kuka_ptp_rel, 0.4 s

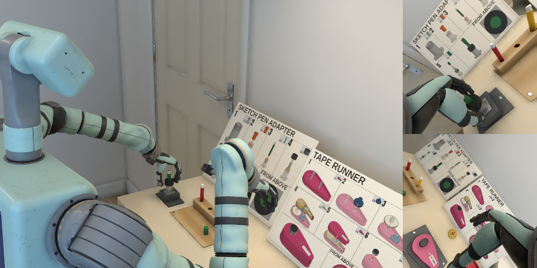R joints 44 13 -12 116 72 -151 91, 498 -132 225, 0 0 -100, 100 0 0, 81, tips 13 -10 103, 18 89 104, 3 90 105. L joints 66 62 -80 66 90 -36 27, 624 369 68, -1 0 -100, -99 14 1, 40, tips 13 -14 105, 20 -67 105, 5 -66 105. Torso joints 280. Camera -273 -811 851, 61 69 -38, 75 -66 0

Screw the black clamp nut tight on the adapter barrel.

R: PTP_REL {A1 0.06, A2 -0.09, A3 0.08, A4 0.06, A5 0.18, A6 -0.32, A7 0.17}
L: PTP_REL {A1 1.83, A2 -5.32, A3 0.85, A4 3.39, A5 -19.62, A6 -29.71, A7 65.70}
L: GRIP(40.9)
L: SET_index({index_x 0.0, index_y 1.2, index_z 0.0})
